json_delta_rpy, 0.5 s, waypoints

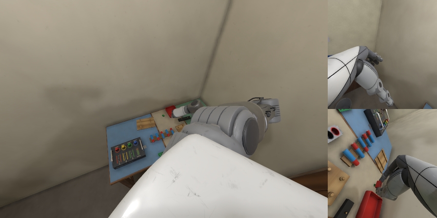R 324 -600 114, 41 -37 -84, 67 74 0, 7, tips 16 33 134, 18 65 135, 7 48 67, -11 47 60. L 279 417 757, 50 -55 -67, -80 -60 -11, 104, tips 9 10 133, 25 -112 135, 7 -113 135, -11 -113 131. Base. Head -58 47. Camera 93 -67 823, 36 -57 -74, -84 -54 0

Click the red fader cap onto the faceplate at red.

{"right": {"position": {"x": 32.9, "y": 105.1, "z": -0.3}, "rotation": {"roll": 0.6, "pitch": 0.4, "yaw": 20.6}, "grip": 0.00, "thumb": {"thumb_x": 3.0, "thumb_y": 20.9, "thumb_z": -7.0}, "index": {"index_x": 2.5, "index_y": -20.6, "index_z": -8.5}, "middle": {"middle_x": 0.0, "middle_y": 0.0, "middle_z": -0.1}, "ring": {"ring_x": 0.0, "ring_y": 0.1, "ring_z": 0.0}}, "left": {"rotation": {"roll": -0.1, "pitch": 0.0, "yaw": 0.0}}}
